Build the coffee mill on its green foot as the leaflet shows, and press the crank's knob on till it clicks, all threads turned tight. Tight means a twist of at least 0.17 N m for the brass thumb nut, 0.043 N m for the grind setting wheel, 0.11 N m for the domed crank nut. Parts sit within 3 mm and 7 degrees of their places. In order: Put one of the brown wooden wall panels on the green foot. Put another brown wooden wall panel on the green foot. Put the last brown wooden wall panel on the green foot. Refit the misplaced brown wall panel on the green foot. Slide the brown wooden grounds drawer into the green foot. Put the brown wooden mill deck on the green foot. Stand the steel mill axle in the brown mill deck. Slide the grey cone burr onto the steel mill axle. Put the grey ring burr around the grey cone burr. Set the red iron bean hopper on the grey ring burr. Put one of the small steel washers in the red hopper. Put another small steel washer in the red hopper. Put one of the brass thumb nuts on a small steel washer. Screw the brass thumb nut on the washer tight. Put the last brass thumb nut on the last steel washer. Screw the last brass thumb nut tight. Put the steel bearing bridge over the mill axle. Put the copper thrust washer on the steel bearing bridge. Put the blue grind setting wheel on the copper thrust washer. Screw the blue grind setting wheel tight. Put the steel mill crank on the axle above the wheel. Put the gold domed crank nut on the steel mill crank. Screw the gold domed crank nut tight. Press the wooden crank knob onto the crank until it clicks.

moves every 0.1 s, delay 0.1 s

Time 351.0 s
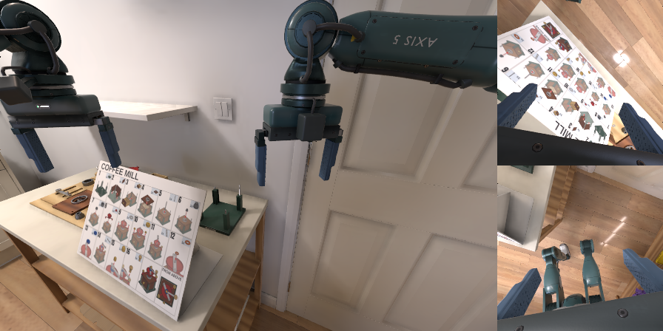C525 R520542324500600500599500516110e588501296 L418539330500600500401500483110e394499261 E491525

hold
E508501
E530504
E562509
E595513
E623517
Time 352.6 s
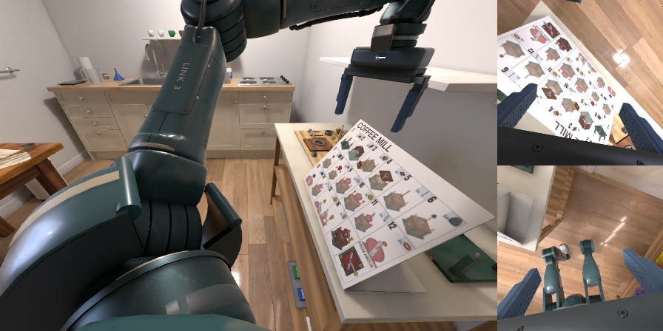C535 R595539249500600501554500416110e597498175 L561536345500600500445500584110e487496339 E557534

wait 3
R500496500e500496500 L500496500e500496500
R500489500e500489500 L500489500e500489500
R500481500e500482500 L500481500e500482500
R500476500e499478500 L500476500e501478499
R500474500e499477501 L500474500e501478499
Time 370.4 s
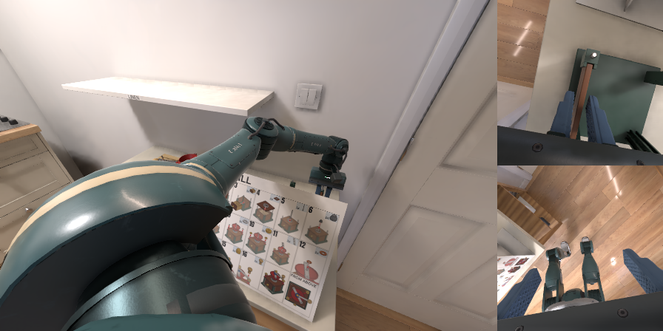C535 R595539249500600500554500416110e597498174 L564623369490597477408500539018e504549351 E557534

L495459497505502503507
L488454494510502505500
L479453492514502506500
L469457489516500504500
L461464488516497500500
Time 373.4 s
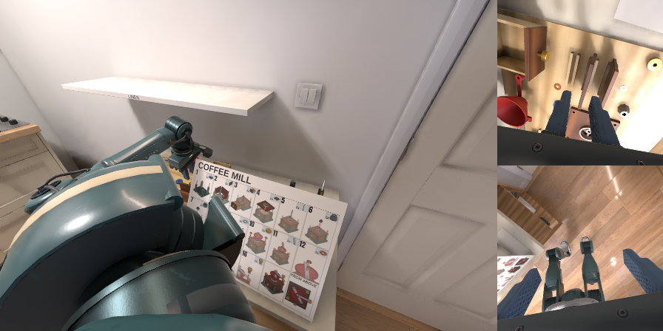C535 R595539249500600501554500416110e597498175 L441610389487597519460512409025e408568316 E557534

L493515505495500506500
L497506504498500503500
hold
L500500500
hold
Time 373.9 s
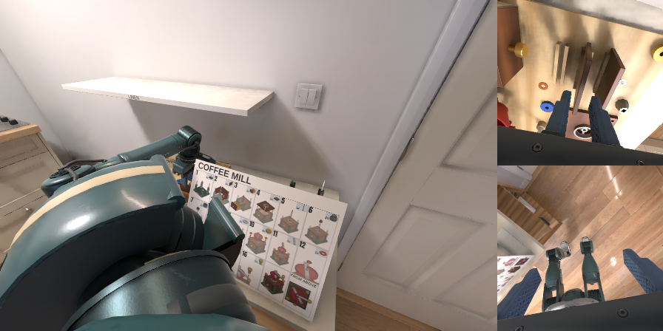C535 R595539249500600501554500416110e597498175 L437619391475596510460499408025e411565322 E557534

L500501500
L500509501
L499517501
L500518501
L500514500500499500500e502504501
L500507500
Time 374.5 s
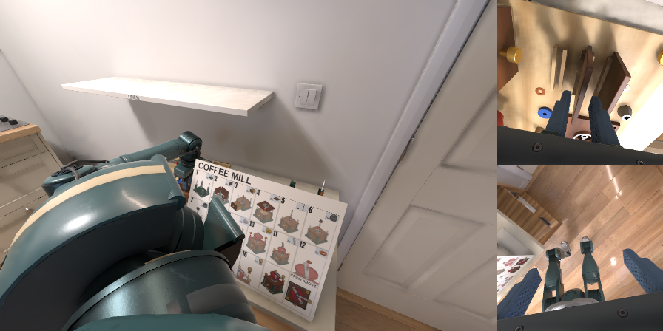C535 R595539249500600501554500416110e597498174 L437624391475596510460499408025e411565322 E557534

L500502500500500499500
hold
L500500500500500500475
hold
hold
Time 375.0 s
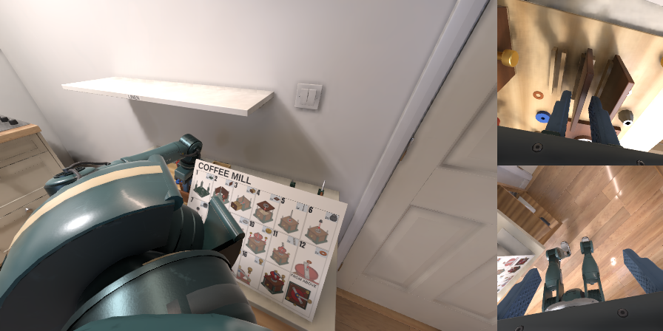C535 R595539249500600501554500416110e597498175 L437626391476596510460499408021e411566322 E557534

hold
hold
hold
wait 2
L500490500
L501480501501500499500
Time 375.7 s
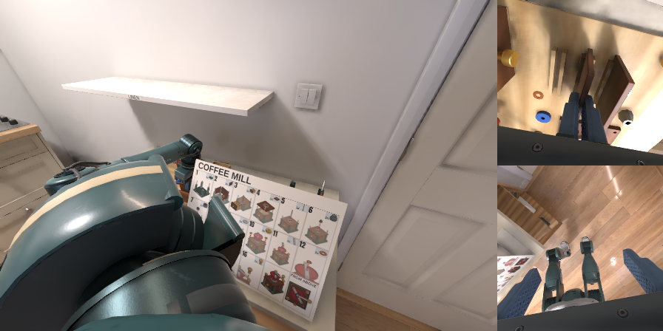C535 R595539249500600500554500416110e597498175 L436626391475596509461499408006e411566322 E557534

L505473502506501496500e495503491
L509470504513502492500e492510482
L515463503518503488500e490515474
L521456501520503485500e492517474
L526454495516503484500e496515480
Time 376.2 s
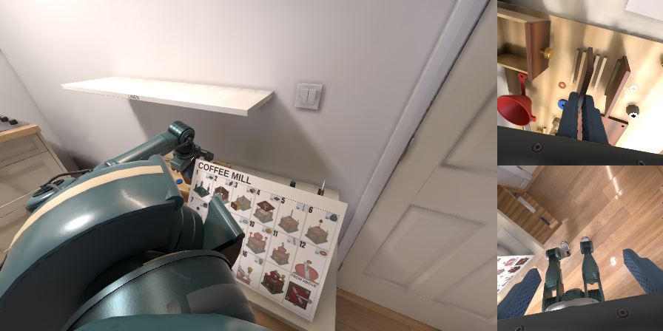C535 R595539249500600500554500416110e597498175 L442609393489595530459523412007e408568315 E557534

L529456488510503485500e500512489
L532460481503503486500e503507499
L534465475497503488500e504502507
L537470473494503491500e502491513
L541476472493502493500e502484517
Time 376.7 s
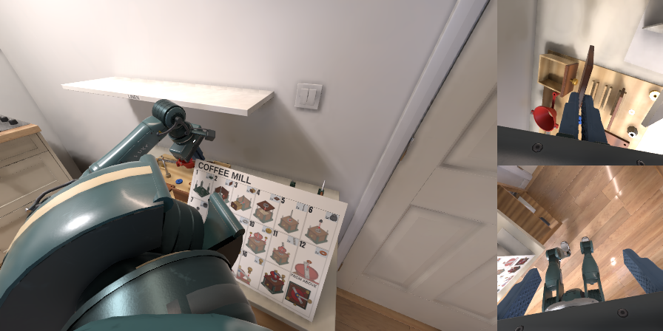C535 R595539249500600500554500416110e597498175 L458587384515591539464542417006e408574311 E557534

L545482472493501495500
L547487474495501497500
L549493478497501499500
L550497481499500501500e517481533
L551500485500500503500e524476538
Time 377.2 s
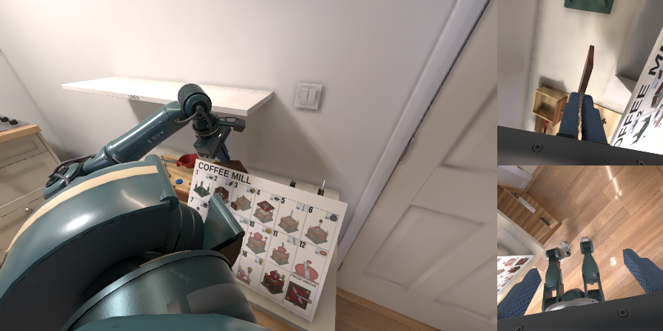C535 R595539249500600500554500416110e597498175 L483579371520593532465537414006e411564323 E557534

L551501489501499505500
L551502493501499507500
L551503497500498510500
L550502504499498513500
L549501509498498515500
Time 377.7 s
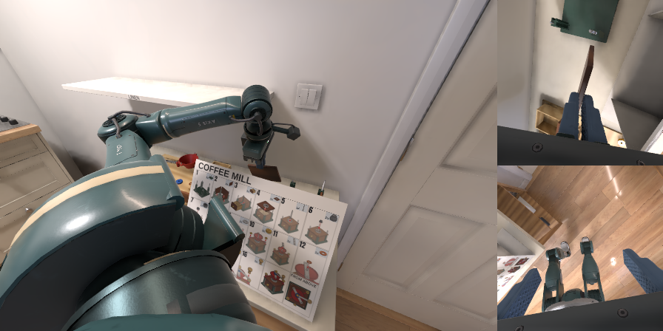C535 R595539249500600500554500416110e597498175 L511580367506594533462533414006e431546345 E557534

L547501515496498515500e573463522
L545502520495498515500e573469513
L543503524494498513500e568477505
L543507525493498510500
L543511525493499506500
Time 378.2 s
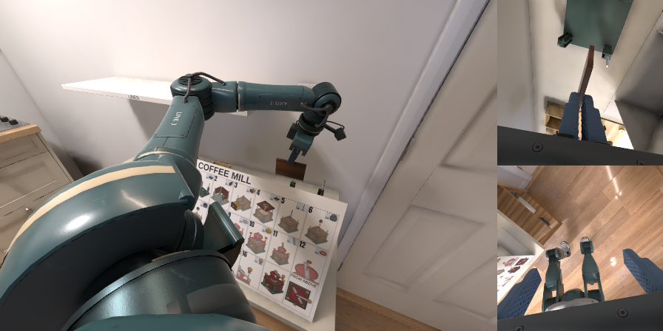C535 R595539249500600500554500416110e597498175 L535581377479595524460513410006e469528356 E557534

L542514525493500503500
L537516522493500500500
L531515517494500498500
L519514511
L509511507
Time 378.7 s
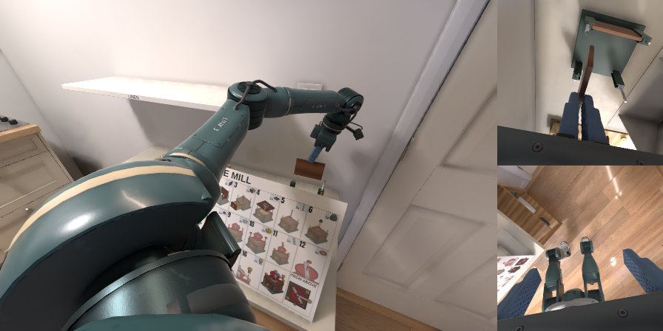C535 R595538249500600500554500416110e597498174 L554589388475596511461500408006e498531352 E557534

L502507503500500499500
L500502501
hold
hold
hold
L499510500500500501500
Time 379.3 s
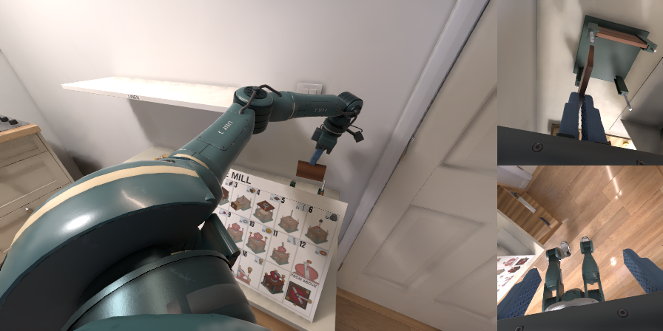C535 R595538249500600501554500416110e597498175 L556591389476596511461501408006e501533352 E557534

L498520500500500503500
L499524500
L500521500
L500515500
L500509500
